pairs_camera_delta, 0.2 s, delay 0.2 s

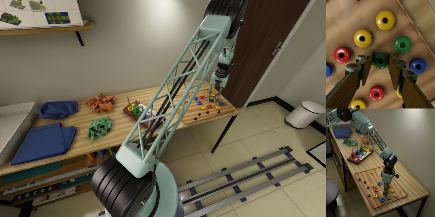R 446 -88 1092, 0 72 70, 89 32 -33, 39. Base. Head -108 44. Camera 727, 0 -72 -69

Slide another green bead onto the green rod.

position x=-1 y=-7 z=-7 grip=-10
